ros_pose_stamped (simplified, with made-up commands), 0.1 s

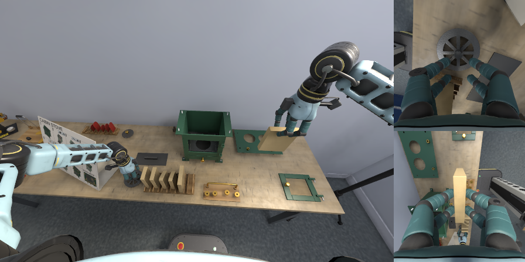R 451 -266 434, 0 0 -100, -100 0 0, 14, tips 19 -14 131, 19 16 130, -19 16 130, -19 -14 130. L 423 361 61, 0 0 -100, 94 34 0, 32, tips 19 24 131, 19 -24 131, -19 -24 131, -19 24 132. Base. Camera 131 5 790, 64 4 -77, 6 -100 0
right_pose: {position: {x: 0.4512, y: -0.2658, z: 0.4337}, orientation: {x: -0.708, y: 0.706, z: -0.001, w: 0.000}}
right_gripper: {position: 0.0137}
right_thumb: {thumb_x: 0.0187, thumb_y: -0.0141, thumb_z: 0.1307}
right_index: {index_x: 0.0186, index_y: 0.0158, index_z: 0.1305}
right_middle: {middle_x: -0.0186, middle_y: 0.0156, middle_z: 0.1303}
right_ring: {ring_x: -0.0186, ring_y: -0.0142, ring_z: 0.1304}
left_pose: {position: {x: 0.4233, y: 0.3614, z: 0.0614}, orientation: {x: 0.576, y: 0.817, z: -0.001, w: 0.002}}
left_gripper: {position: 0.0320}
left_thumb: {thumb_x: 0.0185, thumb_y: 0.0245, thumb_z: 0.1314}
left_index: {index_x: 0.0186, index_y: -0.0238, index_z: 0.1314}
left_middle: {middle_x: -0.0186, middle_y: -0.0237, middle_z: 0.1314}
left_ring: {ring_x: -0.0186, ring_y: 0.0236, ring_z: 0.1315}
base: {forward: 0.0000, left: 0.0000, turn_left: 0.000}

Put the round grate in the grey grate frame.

right_pose: {position: {x: 0.4516, y: -0.2655, z: 0.4340}, orientation: {x: -0.708, y: 0.706, z: 0.000, w: 0.001}}
right_gripper: {position: 0.0000}
right_thumb: {thumb_x: 0.0187, thumb_y: 0.0020, thumb_z: 0.1238}
right_index: {index_x: 0.0186, index_y: -0.0131, index_z: 0.1145}
right_middle: {middle_x: -0.0186, middle_y: -0.0124, middle_z: 0.1143}
right_ring: {ring_x: -0.0186, ring_y: 0.0138, ring_z: 0.1145}
left_pose: {position: {x: 0.4211, y: 0.3610, z: 0.0374}, orientation: {x: 0.574, y: 0.819, z: -0.001, w: 0.002}}
left_gripper: {position: 0.0394}
left_thumb: {thumb_x: 0.0185, thumb_y: 0.0277, thumb_z: 0.1313}
left_index: {index_x: 0.0186, index_y: -0.0280, index_z: 0.1316}
left_middle: {middle_x: -0.0186, middle_y: -0.0279, middle_z: 0.1316}
left_ring: {ring_x: -0.0186, ring_y: 0.0277, ring_z: 0.1314}
base: {forward: 0.0001, left: 0.0001, turn_left: 0.000}
